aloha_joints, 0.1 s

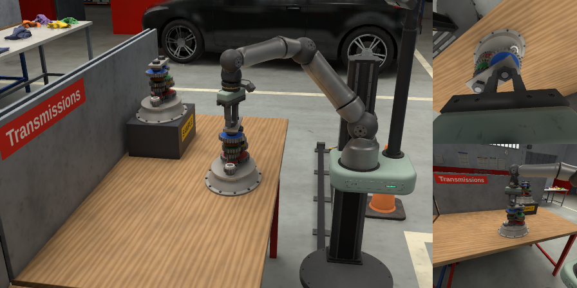R joints 105 38 70 77 -36 88 -100, 284 -487 245, 0 0 -100, 88 -47 0, 29. Torso joints 428. Camera 1920 -252 863, -91 -16 -39, -17 99 -2
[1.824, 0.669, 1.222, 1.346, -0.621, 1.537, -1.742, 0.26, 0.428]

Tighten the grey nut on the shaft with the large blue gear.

[1.788, 0.621, 1.127, 1.346, -0.554, 1.507, -1.317, 0.01, 0.428]
